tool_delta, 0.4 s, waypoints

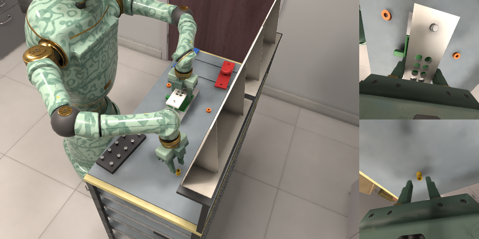R 32 922 547, 19 97 -15, 63 0 77, 35. L 50 912 877, 0 100 0, 91 -1 -42, 55. Base. Camera 984, 3 77 63, 100 -4 0

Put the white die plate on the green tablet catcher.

R498500501500500500500 L501500518501501501510 B500500500
